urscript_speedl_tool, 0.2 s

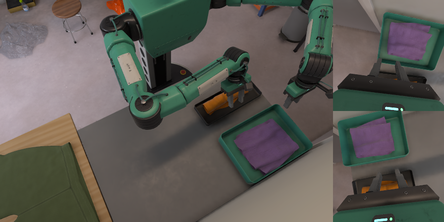R 275 839 431, 19 91 -36, -88 0 -47, 40. L 487 808 411, 8 99 -14, -88 0 -48, 40. Base. Camera 1767, -2 91 42, 100 2 0

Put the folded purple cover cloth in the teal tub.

speedl(in_tool([0.000, 0.000, 0.000, 0.00, 0.00, 0.00]), a=5) # right
rq_move(163) # right
speedl(in_tool([0.000, 0.000, 0.000, 0.00, 0.00, 0.00]), a=5) # left
rq_move(161) # left
set_base([0.000, 0.000, 0.00])
